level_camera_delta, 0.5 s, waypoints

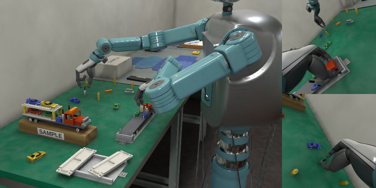R -283 528 1499, 0 100 -1, -99 0 -15, 12, tips 15 28 125, 15 66 126, 7 44 74. L 32 543 1279, -1 100 1, 93 1 -36, 32, tips 14 -23 124, 24 -70 125, 6 -71 124. Base. Camera 589, 0 36 93, 100 -1 0

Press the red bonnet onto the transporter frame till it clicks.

R500526498500500500490t500506500i501492500m500499499 L501499499499500500504t500503500i500498500m500498500 B500500500
